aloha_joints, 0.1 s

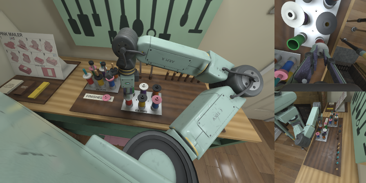R joints 31 101 -61 134 -61 99 -12, 451 196 142, -3 5 -100, -86 -52 0, 15. Torso joints 612. Base. Head 26 52. Camera 223 33 515, 55 27 -79, 44 -90 0
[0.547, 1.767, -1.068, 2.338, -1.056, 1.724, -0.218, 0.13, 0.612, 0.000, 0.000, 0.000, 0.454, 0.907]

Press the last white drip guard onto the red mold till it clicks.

[0.523, 1.798, -1.091, 2.341, -1.068, 1.735, -0.199, 0.00, 0.612, 0.000, 0.000, 0.000, 0.453, 0.907]
